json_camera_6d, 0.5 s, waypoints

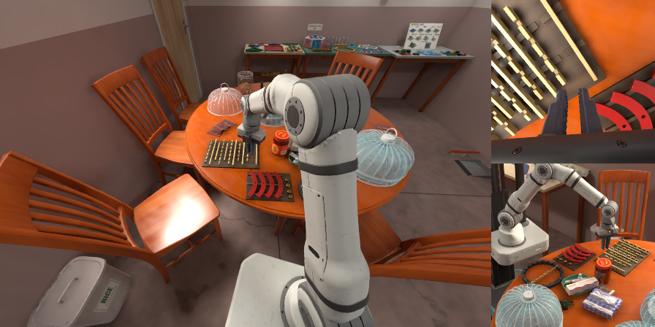R 24 -58 750, 0 69 73, 85 39 -37, 13. Camera 597, 0 -68 -73
{"arm": {"position": [0.024, -0.058, 0.750], "rotation": [0.534, -0.616, 0.579, 0.845, 0.387, -0.368], "gripper": 0.013}}

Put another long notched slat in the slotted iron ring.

{"arm": {"position": [-0.124, -0.102, 0.812], "rotation": [0.054, -0.725, 0.686, 0.999, 0.038, -0.038], "gripper": 0.013}}
